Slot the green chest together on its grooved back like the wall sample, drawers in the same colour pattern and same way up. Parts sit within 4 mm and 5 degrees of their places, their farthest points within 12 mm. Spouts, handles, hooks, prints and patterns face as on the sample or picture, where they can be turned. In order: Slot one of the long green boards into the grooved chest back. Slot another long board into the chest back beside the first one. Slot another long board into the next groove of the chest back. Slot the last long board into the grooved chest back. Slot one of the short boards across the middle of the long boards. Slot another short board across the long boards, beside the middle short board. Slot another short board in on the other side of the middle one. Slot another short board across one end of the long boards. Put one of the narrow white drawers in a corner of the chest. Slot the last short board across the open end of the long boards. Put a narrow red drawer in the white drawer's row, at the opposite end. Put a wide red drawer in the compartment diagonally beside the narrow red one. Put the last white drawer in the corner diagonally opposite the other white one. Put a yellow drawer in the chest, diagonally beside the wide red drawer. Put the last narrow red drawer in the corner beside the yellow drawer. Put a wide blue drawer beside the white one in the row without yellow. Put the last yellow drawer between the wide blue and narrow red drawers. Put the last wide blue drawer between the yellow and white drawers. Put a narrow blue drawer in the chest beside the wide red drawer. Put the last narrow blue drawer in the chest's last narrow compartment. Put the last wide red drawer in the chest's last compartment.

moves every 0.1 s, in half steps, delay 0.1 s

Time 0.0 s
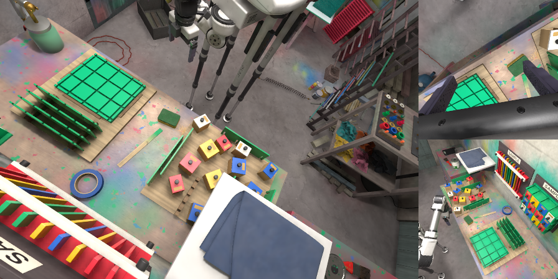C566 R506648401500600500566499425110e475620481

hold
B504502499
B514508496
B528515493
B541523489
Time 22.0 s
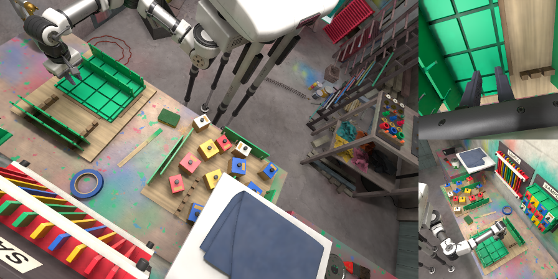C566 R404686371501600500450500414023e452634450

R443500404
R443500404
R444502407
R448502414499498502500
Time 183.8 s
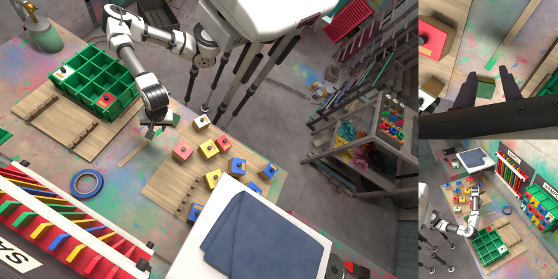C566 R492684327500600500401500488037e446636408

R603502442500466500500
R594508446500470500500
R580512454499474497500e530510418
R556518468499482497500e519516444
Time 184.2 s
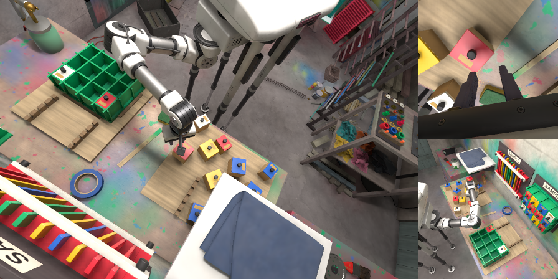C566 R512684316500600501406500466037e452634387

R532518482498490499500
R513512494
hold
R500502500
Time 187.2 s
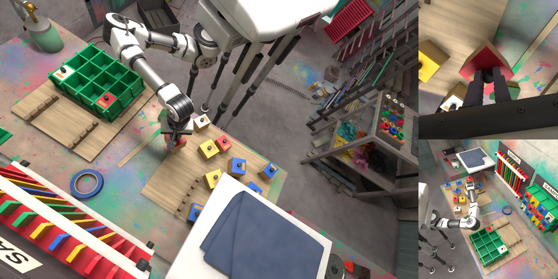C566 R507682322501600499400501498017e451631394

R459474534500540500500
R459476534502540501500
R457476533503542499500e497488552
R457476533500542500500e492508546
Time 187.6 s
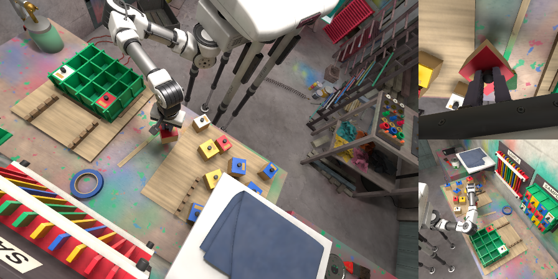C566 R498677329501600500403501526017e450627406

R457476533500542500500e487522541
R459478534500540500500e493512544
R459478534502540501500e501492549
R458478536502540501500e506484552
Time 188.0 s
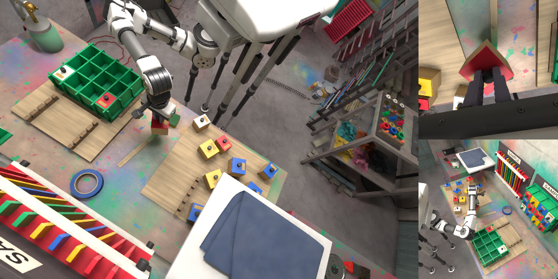C566 R490672335501600500415501552017e448629415

R459478534500542500500
R457482533500542500500
R457484533500542500500
R457484533502540501500
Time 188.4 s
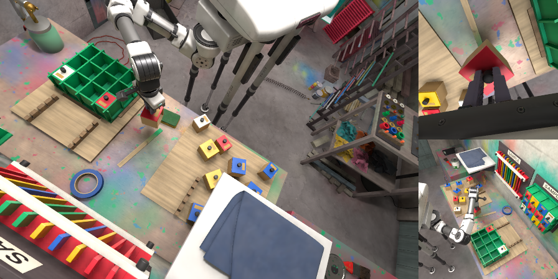C566 R481668342501600500433501574017e450626426

R458484536500540500500
R458486536500540500500
R458490536500542500500
R457492533502542501500
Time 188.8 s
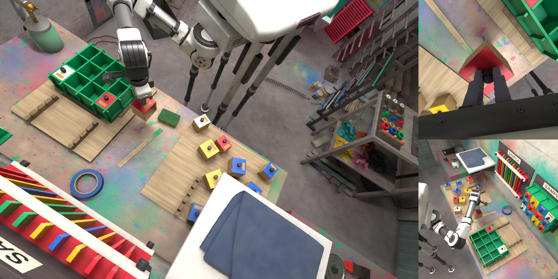C566 R473665349501600500456501590017e452624436

R457492533502542501500
R459492534500540500500
R459494534500540500500e508508537
R459496534500540500500e496526530
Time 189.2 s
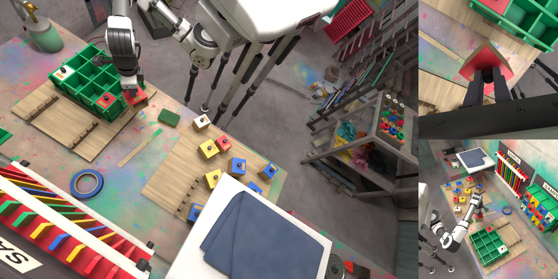C566 R464664356501600500484500599017e456621444

R459498534502542501500e497524528
R458500536500542500500
R458500536500542500500
R459500534500540500500
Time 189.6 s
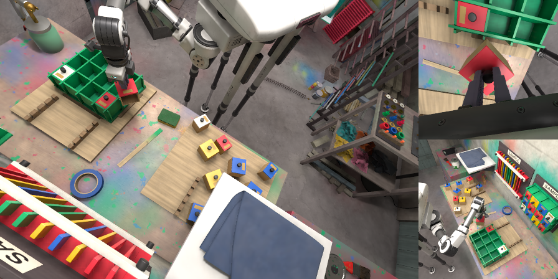C566 R456663362501600500513500599017e456625450

R459500534502540501500
R459500534502542501500
R456500535500542500500
R458500536500540500500
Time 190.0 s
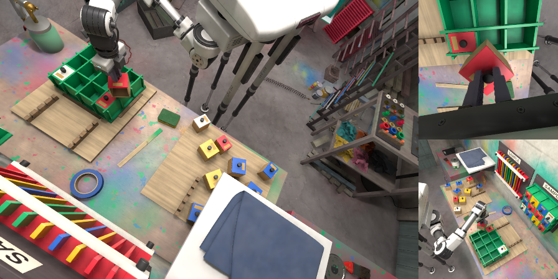C566 R448663369501600500540499592017e460623456

R458502536499540502500
R459504534499542502500
R459506534500542500500
R459508534502542501500e501516514
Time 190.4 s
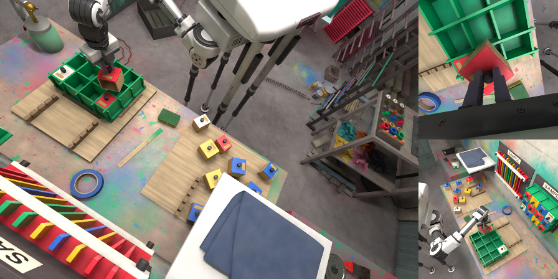C566 R439664376501600500565500576017e464622462

R459514534502540501500e491534516
R461522531500538500500e493532517
R472526523500528500500
R485524514500516500500
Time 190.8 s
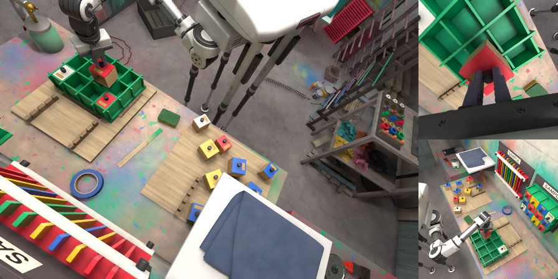C566 R431666382501600500583499555017e463627465

R495516504
R497506501
hold
hold
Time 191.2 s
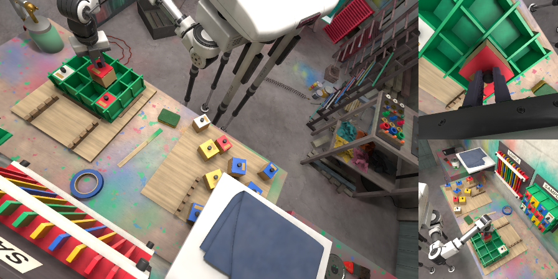C566 R429670384501600500587499549017e464628466

hold
R500504500
R500508500499502502500
R502512501
R502510501499502502500
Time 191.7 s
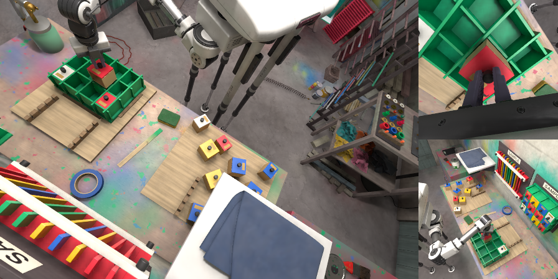C566 R429671384500600500587500549017e464628466

R500510500
R500510500
R500512500
R500512500
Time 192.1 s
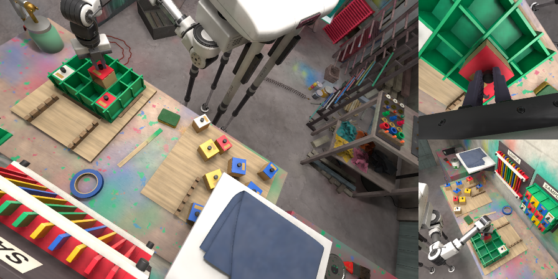C566 R429673384500600499587501548017e464629467

R500508500
R500504500
hold
hold
hold
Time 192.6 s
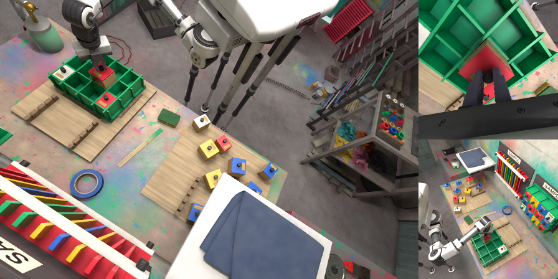C566 R429674384500600499587501548017e464629467

R500508500
R500518500
R500536500
R500550500
R500558500
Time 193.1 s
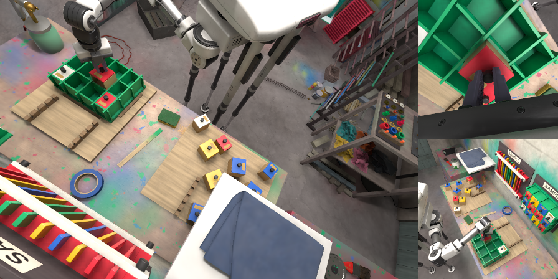C566 R429678384500600499587501548017e463631468

R500556500
R502544501
R500530500
R500516500
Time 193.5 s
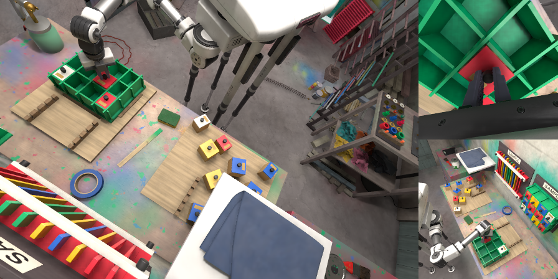C566 R429689384500600499587501549017e462635469

hold
hold
R500502500499500502514
R500500500
hold
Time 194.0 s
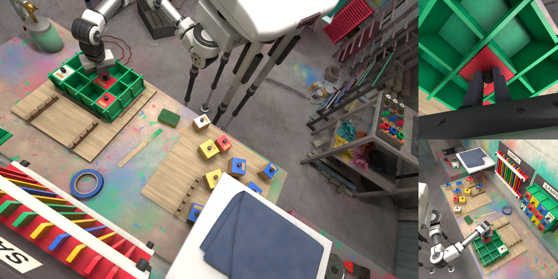C566 R429690384500600499587501548017e462636469

hold
hold
hold
hold
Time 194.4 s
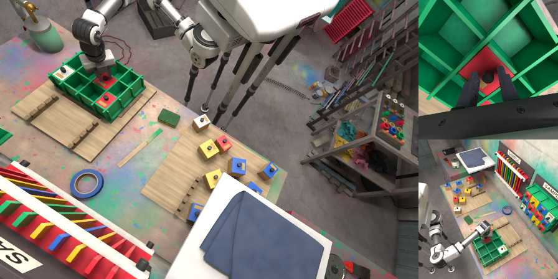C566 R429690384499600499588501548031e462636469

hold
R500488500
R503476499
R508470498500498500500
R520472493501494498506e501494498
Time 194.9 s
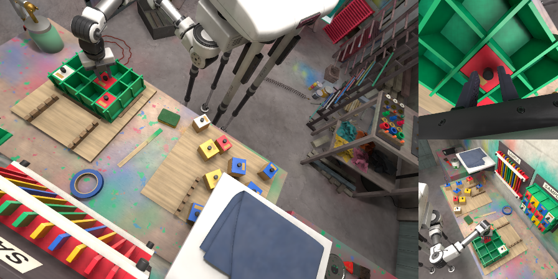C566 R430687384499600499587502548031e463635469

R546480485501486498500
R570488476500478500500
R592496470500472500500
R604498466500468500500
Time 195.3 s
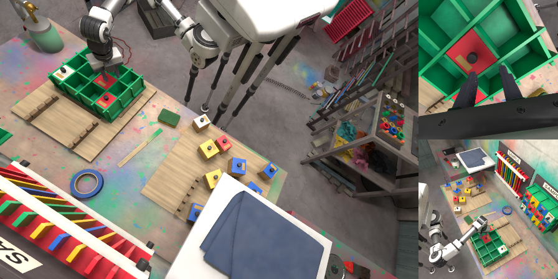C566 R440683381499600499582501558037e463633469

R610500463501466498500
R610500463501466498500
R610500463499466497500e480496467
R610500463498466499500e478494459
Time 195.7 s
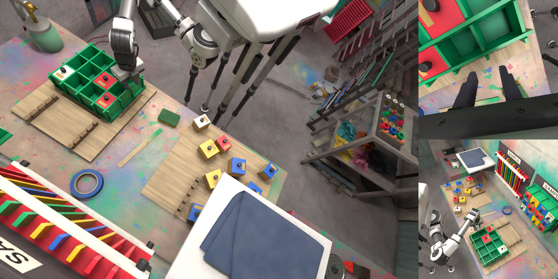C566 R461683374500600499566501575037e462631466

R611500461498466499500e475488448
R611500461501466498500e475480436
R613500462501468498500e463498420
R612500464501468498500e456512405
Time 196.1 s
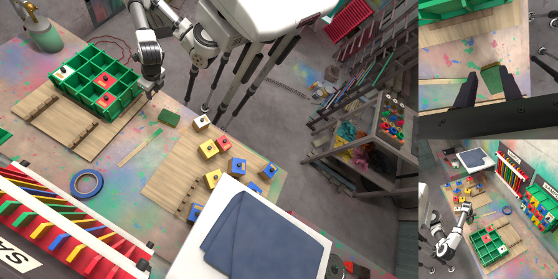C566 R484683367500600500547500588037e457628456

R610500463498466499500e464502395
R610500463499466497500e478484387
R612500464501466498500e479494370
R610500463501466498500e488496358
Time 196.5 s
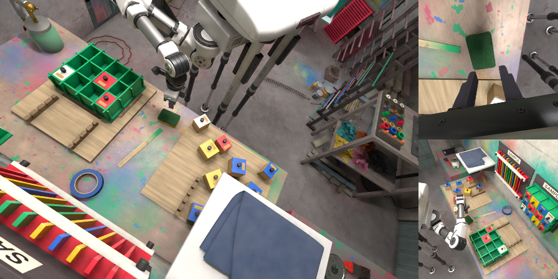C566 R506683360500600500526500597037e451627435

R610502463500466500500e502490355
R608502462498468499500e514498350
R600508468498470499500e523504363
R583514472501476498500e526500388
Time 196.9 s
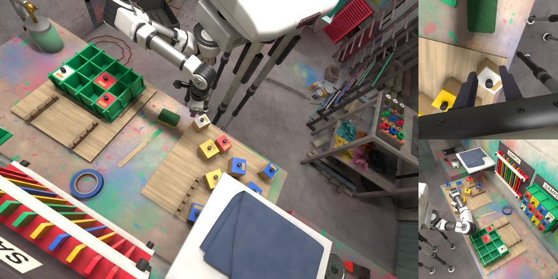C566 R527684353500600500503500600037e451626406

R555518481500484500500
R532516489500490500500
R512512495
hold
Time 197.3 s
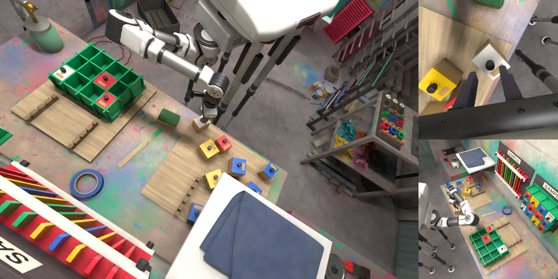C566 R538687350500600501492499600037e455625389

hold
hold
R499508502
R497518505
R496534507
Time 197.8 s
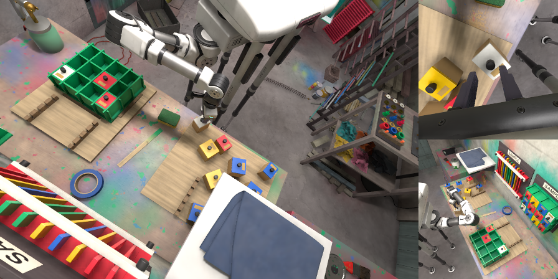C566 R538688350500600500492500600037e456625388

R497544505501500498500
R498538503
R499526502498500499464
R500514500
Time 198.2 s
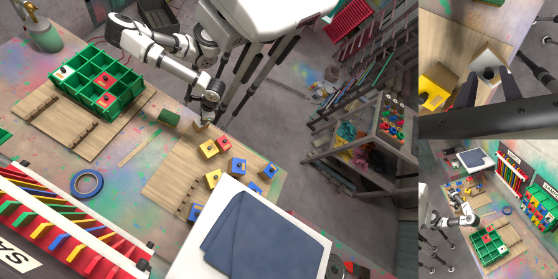C566 R537695351501600501492499600037e454628388

hold
R500502500
hold
hold
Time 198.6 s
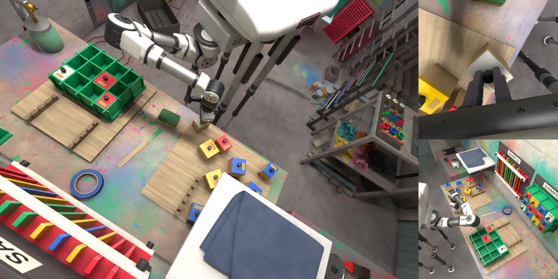C566 R537697351501600500492500600017e454628388

hold
R500488500
R500474500
R500462500500498500500e499496506
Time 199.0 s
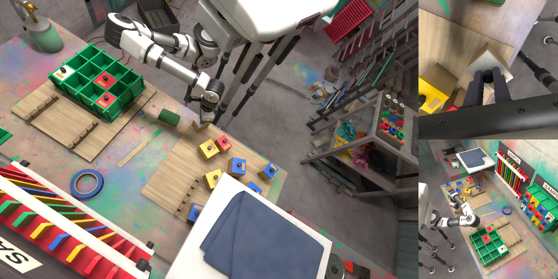C566 R537696351501600500492500600017e454628389

R496458502500494500500
R484464507502482501500
R474472513502468501500
R468478516500460500500
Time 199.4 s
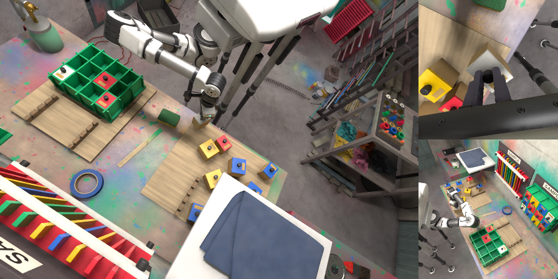C566 R535688352501600500484500599017e454627391

R467480517500458500500
R467480517500458500500e478542526
R467480517500458500500e480544523
R465482516500458500500
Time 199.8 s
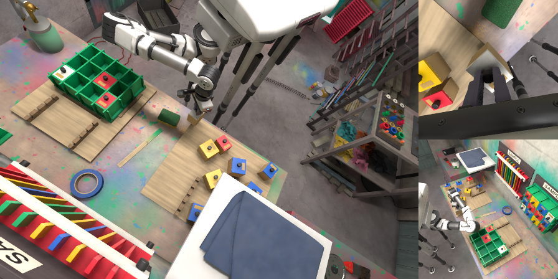C566 R529684355501600500456501590017e449634397

R465482516502458501500
R467482517502458501500e490508541
R468482516500458500500e495484560
R467482517500460500500e498480563
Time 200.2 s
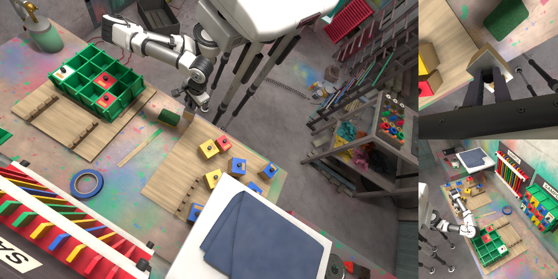C566 R522680359501600500432500574017e446641403

R467482517500458500500e498488559
R465482516500458500500e497498552
R466482515500458500500e499496553
R466482515500458500500e503488558
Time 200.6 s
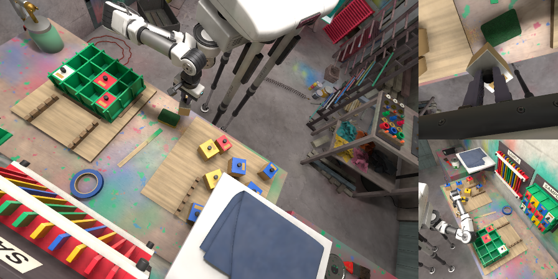C566 R515677362501600500414501551017e445638415

R465484516500458500500e507484562
R467484517500458500500e504494556
R467486517500458500500e508494553
R467486517500458500500e511488555
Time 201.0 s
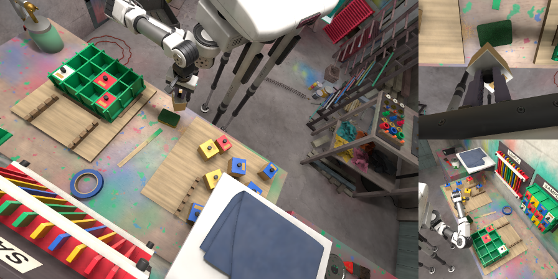C566 R508673365501600500403501524017e446636427

R467486517500458500500e509494552
R467488517500458500500e509498547
R465490516500458500500e515494550
R465490516500458500500e516494549
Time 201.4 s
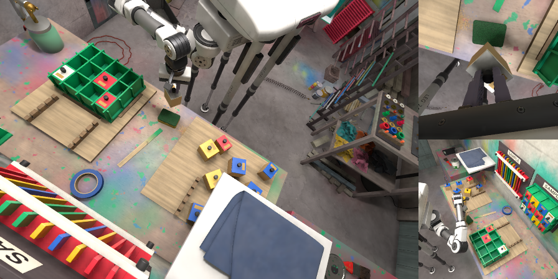C566 R501671368501600500400501496017e447636437

R467488517500458500500e513498545
R467490517500458500500e516496544
R465492516500458500500e519492546
R465494516500458500500e518496541
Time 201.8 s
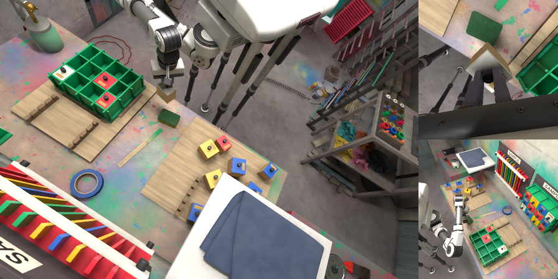C566 R494669372501600500406501467017e450635446

R467494517499458502500e520494537
R467494517499458502500e522490541
R467494517500458500500e518496536
R467494517502458501500e516498535
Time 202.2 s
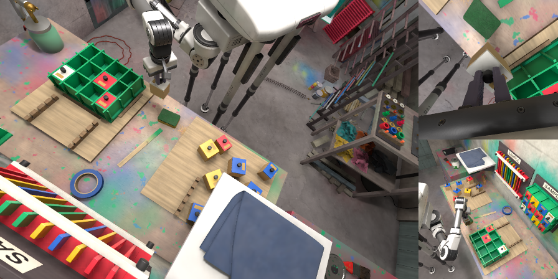C566 R488668375501600500419500441017e454634455

R465496516502458501500e513504529
R465496516500458500500e517500531
R467498517500458500500e513506529
R467498517500458500500e518498529
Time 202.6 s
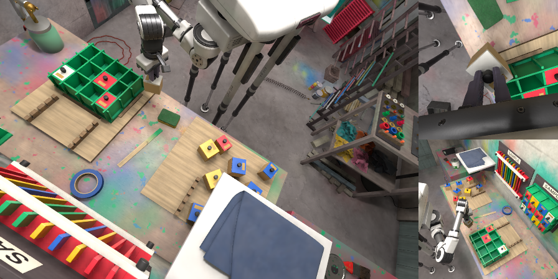C566 R481667378501600500439501421017e457634461

R467500517500458500500e524490530
R465500516500458500500e525488529
R467500517500458500500e522494527
R467500517500458500500e517498522
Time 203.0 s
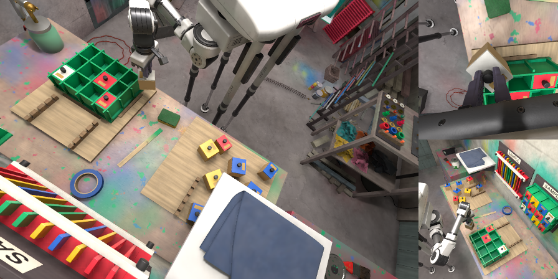C566 R474667381501600500465500406017e462633467

R467500517502458501500e517496522
R465500516502458501500e515496518
R465500516500458500500e508508514
R467502517500458500500e510506518
